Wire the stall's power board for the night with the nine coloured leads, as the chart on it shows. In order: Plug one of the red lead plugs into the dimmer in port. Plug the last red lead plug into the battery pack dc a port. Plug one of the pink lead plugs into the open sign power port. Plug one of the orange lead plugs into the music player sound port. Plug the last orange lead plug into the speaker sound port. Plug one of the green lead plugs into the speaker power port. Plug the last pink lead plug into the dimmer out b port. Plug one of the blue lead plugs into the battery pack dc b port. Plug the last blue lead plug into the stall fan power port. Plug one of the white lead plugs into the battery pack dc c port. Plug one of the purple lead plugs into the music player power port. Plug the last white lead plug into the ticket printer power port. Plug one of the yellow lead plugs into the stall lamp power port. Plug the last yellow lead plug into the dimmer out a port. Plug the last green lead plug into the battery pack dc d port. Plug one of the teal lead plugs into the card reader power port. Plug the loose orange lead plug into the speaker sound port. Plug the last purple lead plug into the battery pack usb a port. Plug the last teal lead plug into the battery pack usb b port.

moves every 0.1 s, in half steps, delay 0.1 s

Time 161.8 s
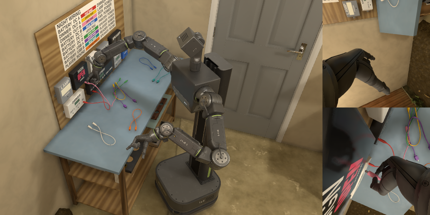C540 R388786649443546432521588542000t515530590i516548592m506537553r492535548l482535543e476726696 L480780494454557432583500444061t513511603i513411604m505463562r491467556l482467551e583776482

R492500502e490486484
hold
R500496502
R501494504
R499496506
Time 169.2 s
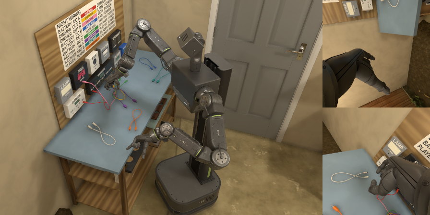C540 R438767607502599486401500490012t515522591i514557592m505536562r492534556l482533550e480701686 L480780494454557432583500444061t513511603i513411604m505463562r491467556l482467551e583777482

R503520493500484500500t500506498i501495498m500500498r500500498l500500499
R505536487498470498500t500502499i500498499m499500500r499500500l501500500
R510548479495458495500t500500501i500500501m500500501
R517554478488446492500t500498501m500500501r500500501
R522552479484440493500
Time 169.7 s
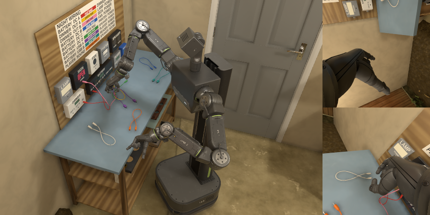C540 R439772605505599486403501475008t515525590i515554591m505536562r491534555l482533550e479704686 L480780494454558432583500444061t513511603i513411604m505463562r491467556l482467551e583777482

R523538493475442498500
R520526508466452502500
R509520529457470510500
R498522546455486517500
R490530554458504522500
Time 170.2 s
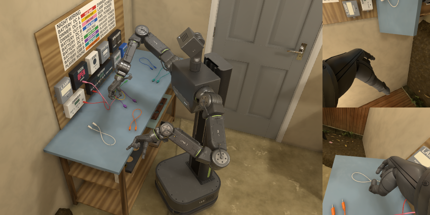C540 R443781603513595471419493442009t515524590i515555592m505536562r492534555l483533550e480718697 L480780494454558432583500444061t513511603i513411604m505463562r491467556l482467551e583776482

R485538553462514523500
R485538542472520521500
R487534534479520517500e558600530
R492526520487516513500
R497518513492512508500
